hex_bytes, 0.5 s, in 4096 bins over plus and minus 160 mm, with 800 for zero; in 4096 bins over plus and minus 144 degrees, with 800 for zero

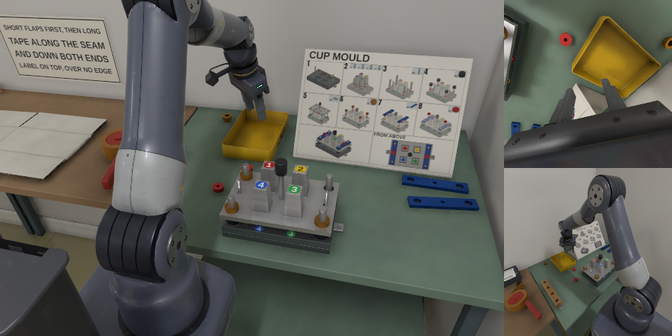R -18 519 930, 15 97 17, -55 -6 83, 47. Base. Camera 681, -3 61 80, 100 5 0

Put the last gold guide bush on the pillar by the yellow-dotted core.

754DADA3E79D7DA66492D800800800
